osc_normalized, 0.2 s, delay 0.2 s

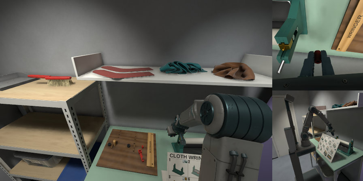R 558 -42 212, 39 2 -92, -20 98 -6, 13. Base. Camera 15 161 808, 90 10 -42, 11 -99 0

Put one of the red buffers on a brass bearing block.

[-0.003, -0.139, 0.033, 0.029, -0.013, -0.027, 1.00, 0.000, 0.000, 0.000]
